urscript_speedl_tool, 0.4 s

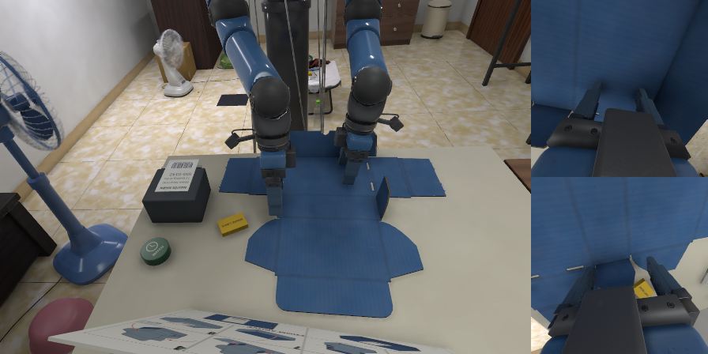R -16 485 490, -1 98 -20, -5 -20 -98, 94. L 162 507 592, -13 99 1, 6 0 100, 64. Base. Camera 1323, -5 65 75, 100 8 0

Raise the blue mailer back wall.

speedl(in_tool([-0.012, -0.034, -0.013, -0.01, -0.03, 0.15]), a=5) # right
rq_move(0) # right
speedl(in_tool([0.000, 0.000, 0.000, 0.00, 0.00, 0.00]), a=5) # left
rq_move(81) # left
set_base([0.000, 0.000, 0.000])
